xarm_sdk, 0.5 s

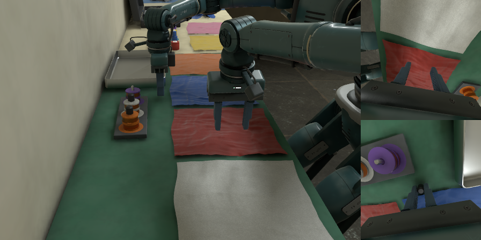R 499 -105 29, 0 0 -100, 0 -100 0, 17. L 339 210 73, 0 -17 -99, 100 1 0, 50. Base. Camera 476 939 449, -3 -89 -45, -100 4 -1
right.set_servo_cartesian([498.9, -105.3, 29.0, -179.9, 0.1, 0.2])
right.set_gripper_position(130)
left.set_servo_cartesian([339.2, 210.4, 72.9, -179.8, 9.9, 90.4])
left.set_gripper_position(389)
base.move(0.0, 0.0, 0.0)

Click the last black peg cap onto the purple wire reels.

right.set_servo_cartesian([510.0, -99.2, 92.7, -179.9, 0.1, 0.2])
right.set_gripper_position(0)
left.set_servo_cartesian([338.9, 210.2, 73.2, -179.8, 9.9, 90.4])
base.move(-0.2, 0.1, 0.0)
